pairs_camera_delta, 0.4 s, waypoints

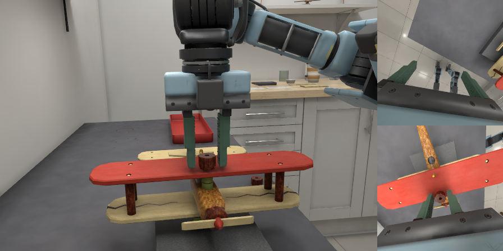R 26 46 429, 2 97 23, 100 -4 7, 33. L 222 37 190, 3 97 23, -36 -20 91, 110. Base. Camera 288, -3 -97 -22

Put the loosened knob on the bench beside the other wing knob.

R: position x=+0 y=+0 z=+0 rotation rx=+0.0 ry=+0.7 rz=+0.1 | L: position x=+0 y=+0 z=+0
